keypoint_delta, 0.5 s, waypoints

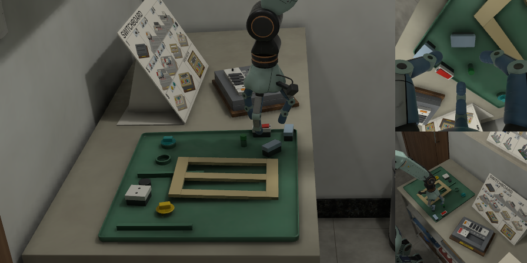R 96 686 1407, -4 100 8, -99 -3 -13, 65, tips 0 -41 147, 35 20 146, -35 21 146. Base. Camera 770, -4 45 89, 100 9 0

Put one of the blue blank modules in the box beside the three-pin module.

R501543495499501498499500495t500500500i500500501m500500501 B500500500
